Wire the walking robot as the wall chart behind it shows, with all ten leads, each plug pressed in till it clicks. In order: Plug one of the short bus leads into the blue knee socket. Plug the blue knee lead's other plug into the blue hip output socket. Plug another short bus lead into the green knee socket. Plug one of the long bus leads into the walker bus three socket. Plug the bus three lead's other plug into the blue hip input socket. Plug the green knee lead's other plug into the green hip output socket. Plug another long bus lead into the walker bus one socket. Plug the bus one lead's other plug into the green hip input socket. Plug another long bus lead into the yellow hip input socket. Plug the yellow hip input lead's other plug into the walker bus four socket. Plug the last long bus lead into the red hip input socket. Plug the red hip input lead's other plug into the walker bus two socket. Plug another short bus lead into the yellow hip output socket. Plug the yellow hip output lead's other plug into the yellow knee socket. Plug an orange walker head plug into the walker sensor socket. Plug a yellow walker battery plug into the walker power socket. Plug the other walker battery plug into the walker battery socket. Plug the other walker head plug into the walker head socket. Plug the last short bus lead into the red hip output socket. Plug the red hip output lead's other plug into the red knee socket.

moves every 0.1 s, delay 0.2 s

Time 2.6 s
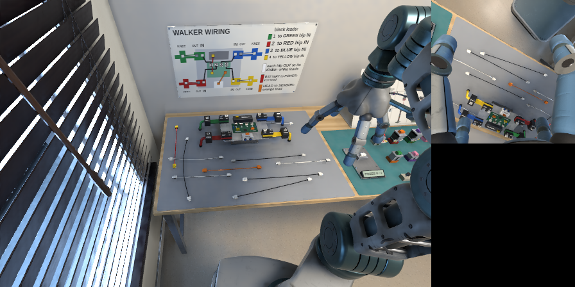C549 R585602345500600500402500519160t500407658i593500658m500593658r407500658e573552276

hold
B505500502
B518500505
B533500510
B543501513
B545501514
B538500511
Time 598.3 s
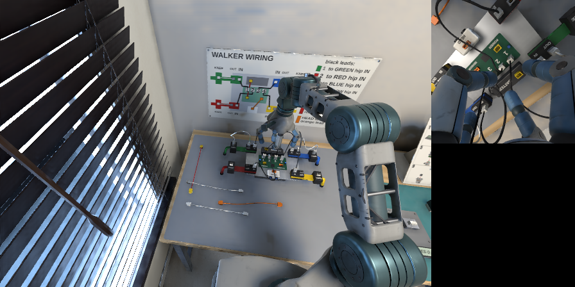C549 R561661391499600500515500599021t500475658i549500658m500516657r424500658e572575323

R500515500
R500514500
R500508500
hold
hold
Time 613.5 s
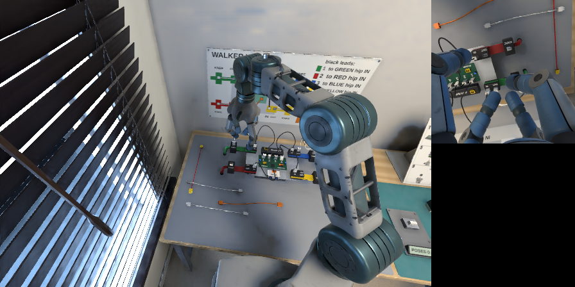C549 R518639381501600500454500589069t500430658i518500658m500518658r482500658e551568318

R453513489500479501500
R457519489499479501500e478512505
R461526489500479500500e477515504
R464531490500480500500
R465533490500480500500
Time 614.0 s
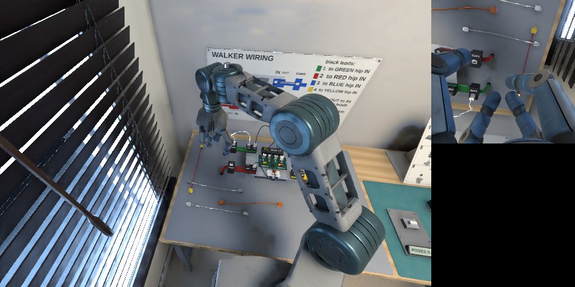C549 R493646375500600500423501564069t500430658i518500658m500518658r482500658e537572321

R465533491500481501500
R465533491500481501500
R468534491500482501500
R477534493501487500500
R485534496501492500500
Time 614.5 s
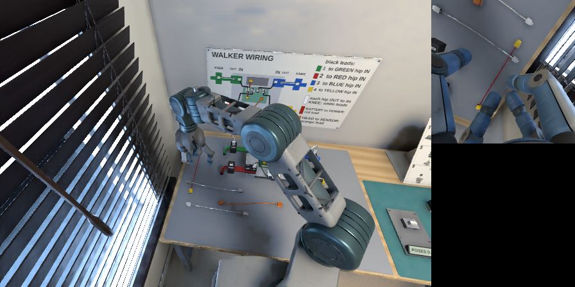C549 R472666370500600499404501529069t500430658i518500658m500518658r482500658e524581324

R492534498500495501500
R497535499
R500535500e497519504
R500534500501500500500
R501531500
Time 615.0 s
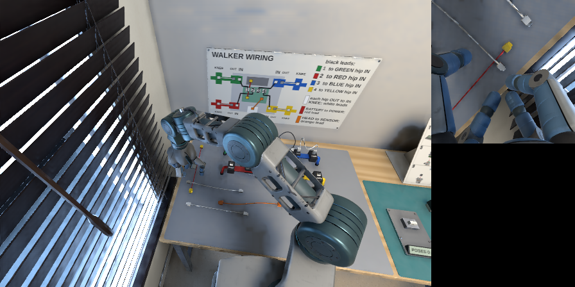C549 R467685368500600499402500521069t500430658i518500658m500518658r482500658e518590326

R500526499
R500515500
R500505500
hold
hold
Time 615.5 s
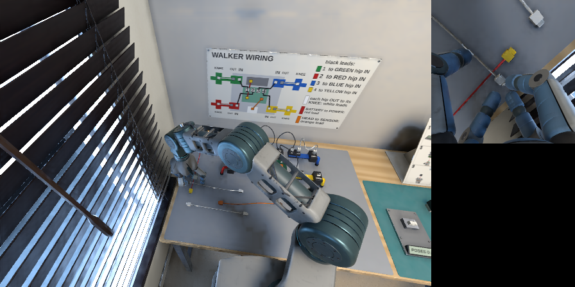C549 R467696368500600500402500521069t500430658i518500658m500518658r482500658e516596328

R506503499
R510507499
R508509499
R503508499
R500506500
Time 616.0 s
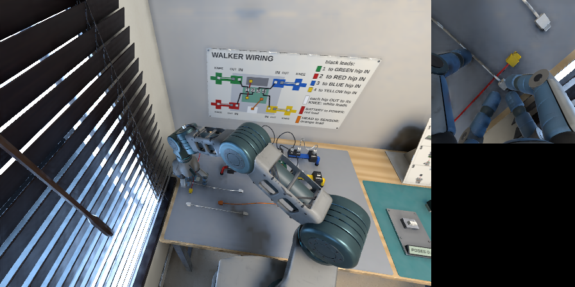C549 R470699368500600500402500521069t500430658i518500658m500518658r482500658e517596328

R499505501
R498504501
R499505500
R500505500m500502500
R500505500m500504501
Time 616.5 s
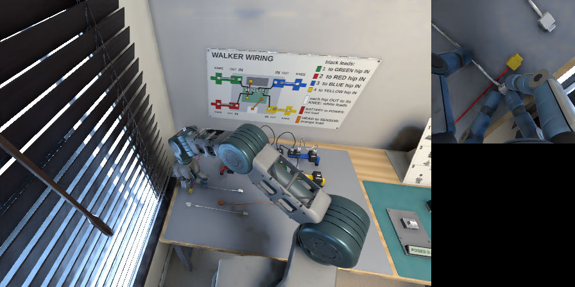C549 R470701368500600500402500521067t500430658i518500658m500516657r482500658e516598328

Rm500505502
Rm500507503
Rm500507504
hold
hold
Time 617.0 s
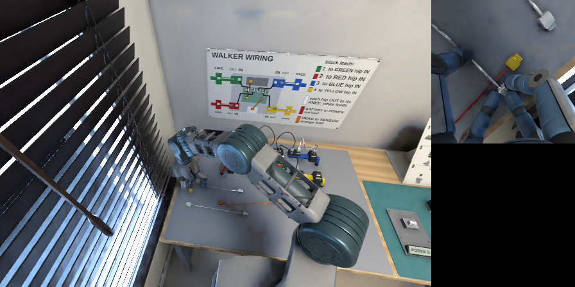C549 R469701369501600500402501521071t500429657i518500658m500519658r482500658e516598328

Ri494500500m500503502r506500500
Rm500502502
Ri494500500r506500500
Ri494500500m500501501r506500500
Rm500501500
Rm500499499
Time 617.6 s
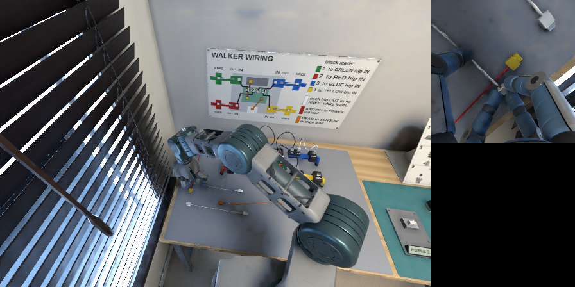C549 R469701369500600500402500521070t500429658i515500659m500519659r485500659e516598329

Ri491500498m500498498r509500498
Ri489500496m500498498r511500496
Ri486500493r514500493
Ri487500494r513500494
Ri487500494m500501501r513500494
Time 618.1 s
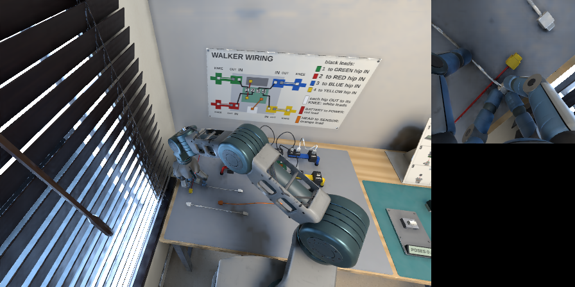C549 R469700369500600500402500521068t500430658i514500661m500517657r486500661e516598329

R501506500500500500500i486500493r513500493
hold
R501505500
R501500500r514500493
R501494500
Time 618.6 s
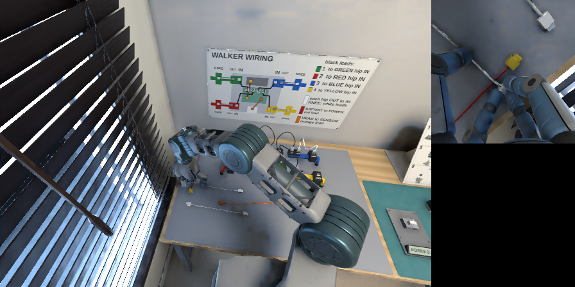C549 R469700369499600500402499521069t500430658i514500660m500518657r486500660e516598329

R503487499500501500500
R505481496500504500500
R510472494500508500500
R515462491500512500500
R519453488500515500500e525470482
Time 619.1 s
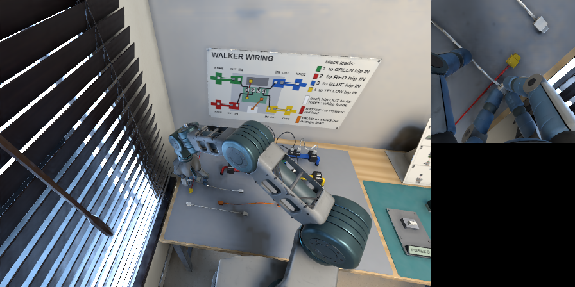C549 R472692367500600500404500527069t500430658i514500660m500518657r486500660e520591326

R522449486499517500500e526470482
R523448486499518500500e529471480
R524448486499518499500e529472479
R529451483499518499500e530470478
R535457481499519499500e533473475
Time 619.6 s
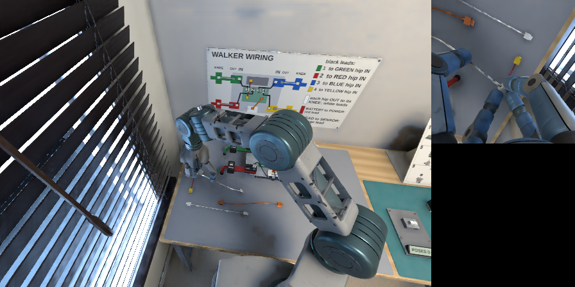C549 R483666360499600501416499555069t500430658i514500660m500518657r486500660e534575315

R543465478499519499500
R549472474499519500500
R553478473499519500500
R556482474499519499500
R558486477499518499500
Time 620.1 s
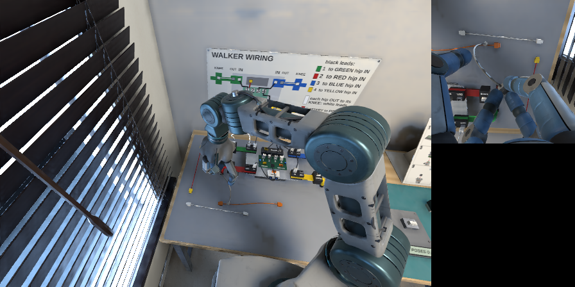C549 R506648348499600501440499580069t500430658i514500660m500518657r486500660e555561298

R560489481499518500500
R563493486499517500500
R565497490499517499500
R566499494499516499500
R566500495499515499500
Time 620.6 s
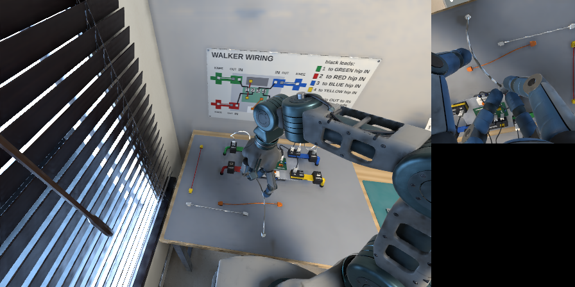C549 R542643338499600501472499596069t500430658i514500660m500518657r486500660e575555279

R566500495499515500500
R565500495499516500500
R565500495499516499500
R564501496500515499500
R561505498500513499500
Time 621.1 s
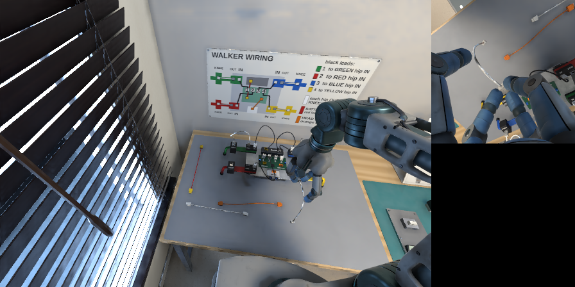C549 R574643335499600500498500600069t500430658i514500660m500518657r486500660e584553268

R557510501500511499500e511507503
R548519507500507499500
R539527513
R526533521
R514535527500500499500
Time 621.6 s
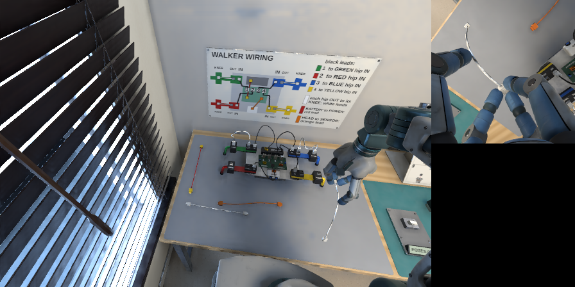C549 R602650337499600500514501599069t500430658i514500660m500518657r486500660e590557272

R504534530
R498531532
R496524530501500499500
R498518527
R500514525
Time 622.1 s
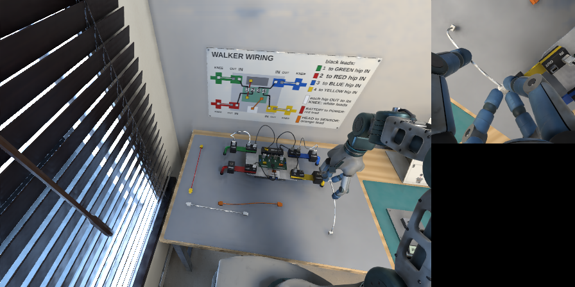C549 R606667351499600499515501599069t500430658i514500660m500518658r486500660e594564291

R502513525
R502511524
R502510522
R501506513
hold
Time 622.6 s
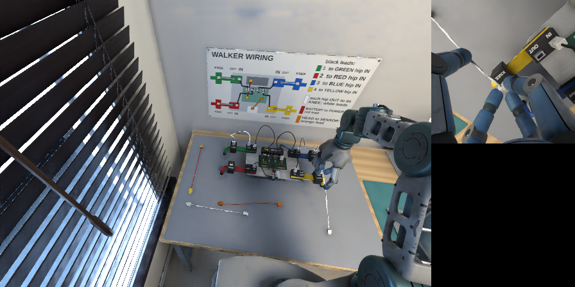C549 R607674365500600499515501599069t500430658i514500660m500518658r486500660e594571304

hold
hold
hold
R499504500
R499508500501501500500
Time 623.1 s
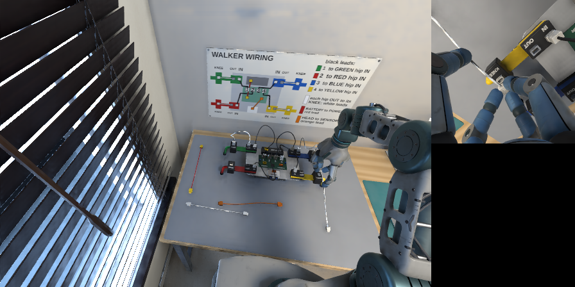C549 R607674365500600500515500599069t500430658i514500660m500518658r486500660e594572305

R499509500e501505499
R500507500
R501506500
R501508500
R500508499
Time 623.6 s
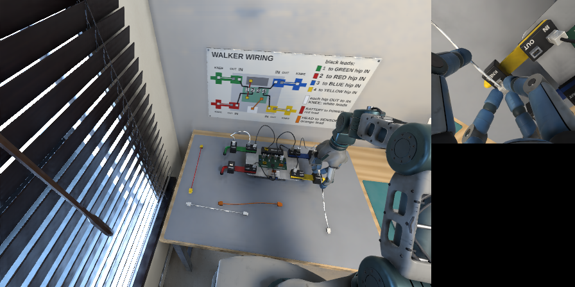C549 R607677366500600501515499599069t500430658i514500660m500518658r487500660e595573306

R500508498
hold
hold
R500501498i493500496r506500496
R500496499i492500496r508500496
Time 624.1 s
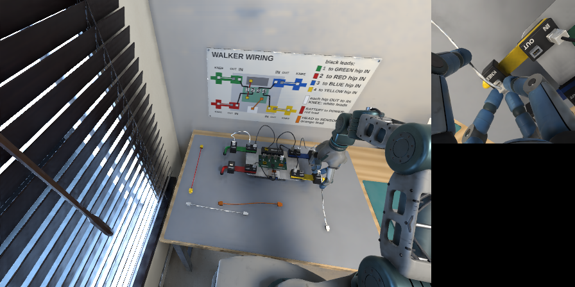C549 R607678366500600501515499599069t500430658i513500660m500518658r487500660e595574306

R500491498i490500495r509500495
R500487496i488500494r513500493
R499490491i486500493r514500493
R498496487
R499499490
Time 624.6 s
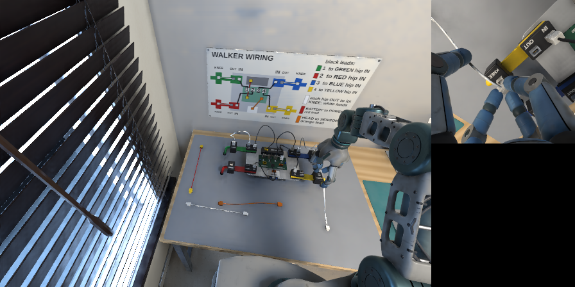C549 R606674363500600501515499599069t500430658i514500660m500518658r487500659e594571303

R500499496
hold
hold
hold
hold
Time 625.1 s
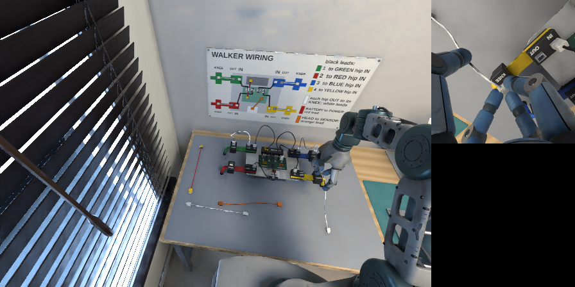C549 R606673361500600501516499599069t500430658i514500660m500518658r487500659e594570301

R498500500500508500500
R497500500500517500500
R497500500500525500500
R497500500500531500500
R496499500500534500500
R495499500500533500500e498500499
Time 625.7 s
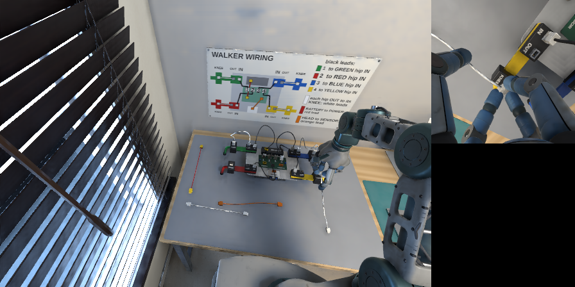C549 R605673361500600501548499588069t500430658i514500660m500518658r487500659e593569301

R496499500500528500500e499502498
R498500499500521501500e500499499
R499500500500512501500
hold
hold
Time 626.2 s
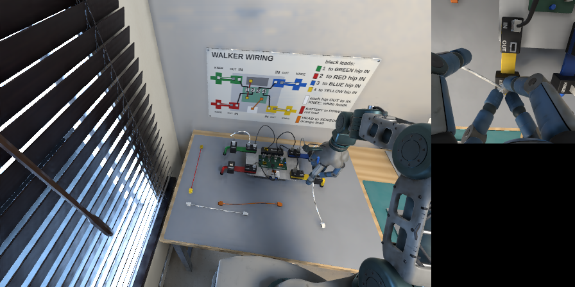C549 R603673361500600500582500558069t500430658i514500660m500518658r487500659e593569301

hold
hold
hold
hold
hold
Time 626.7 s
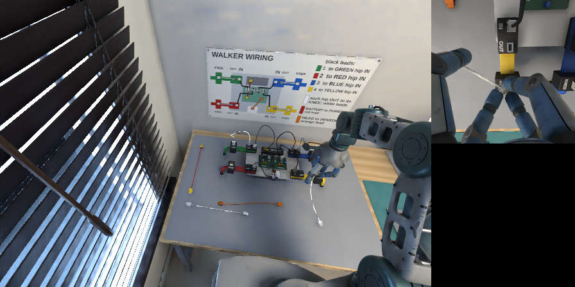C549 R603673361500600500582500558069t500430658i514500660m500518658r487500659e593569301

hold
hold
hold
hold
hold
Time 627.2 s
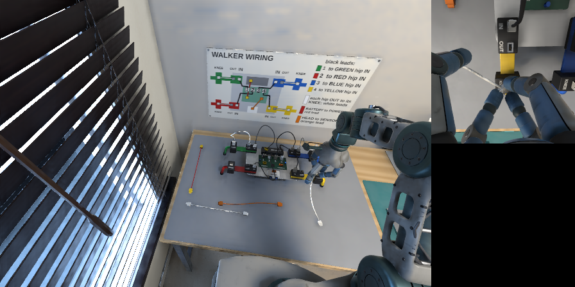C549 R603673361500600500582500558069t500430658i514500660m500518658r487500659e593569301

Rt500502500i495500498m500498500r504500498
Rt500524500i491500496m500496500r507500497
Rt500515503i489500494r511500495
Rt500513503i487500493m500496500r513500494
Rt500512502i486500493m500494499r514500493
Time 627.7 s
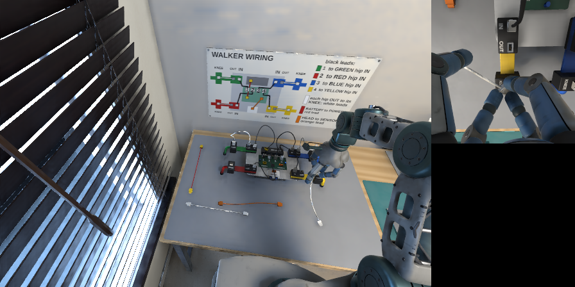C549 R603673361500600500582500558051t500446659i514500660m500516658r486500659e593569301

Rt500515501i486500493m500492498
Rt500517500m500491497
Rt500517499m500491496
Rt500517498m500493496
hold
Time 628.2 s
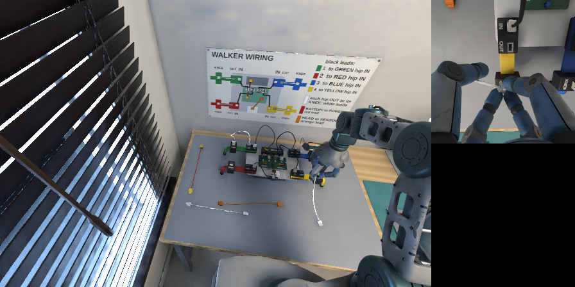C549 R603673361500600500582500558031t500463661i513500659m500514659r486500659e593569301

hold
hold
hold
R501502497500485499500
R502504494500470499500
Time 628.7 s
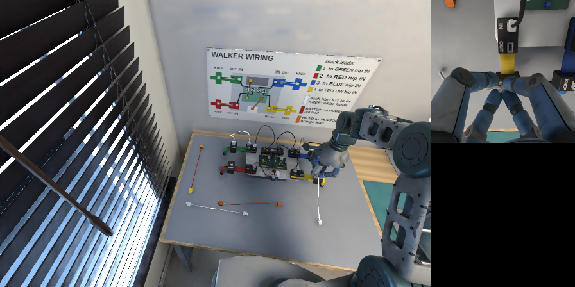C549 R603673361500600500582500558016t500477659i513500659m500512657r486500659e593569301

R503504494500464500500
R504504496500464500500
R505502497499464500500
R506500498499467500500e503503497
R504502500500479500500e503505498
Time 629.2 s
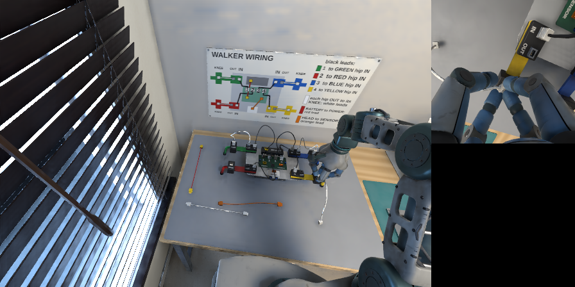C549 R605675359500600500533500594016t500477659i513500659m500512657r486500659e594569300

R501506500
R500505502
R501502505
R501501506
R500501506
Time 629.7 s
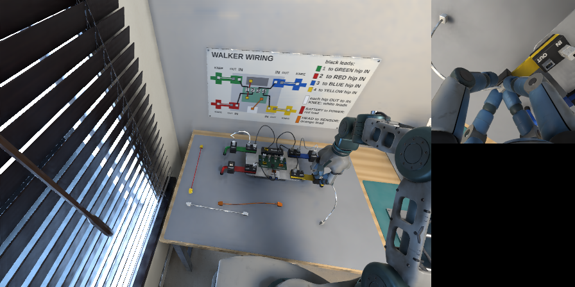C549 R606677359500600500515500599016t500477659i513500659m500512657r486500659e595571301

R500501506
R501501505t500505498i494500497m500504501r507500497
R501501504i491500495r510500495
R501502504i487500493r514500493
Ri486500493m500506503
